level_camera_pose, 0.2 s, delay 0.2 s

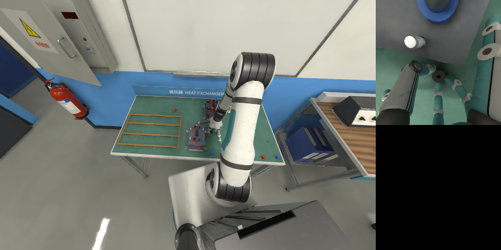R 176 811 515, -14 99 -4, 69 12 72, 29, tips 0 -22 147, 113 -37 129, 13 19 146, -13 18 146, -111 -36 131. Base. Camera 828, 0 82 58, 100 0 0
R544703379486599496569512572029t500500500i500500500m500500500r500500500l500500500 B500500500

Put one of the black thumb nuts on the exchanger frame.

R544703379486599496569512572011t500507497i497501502m497495498r503495498l500501500
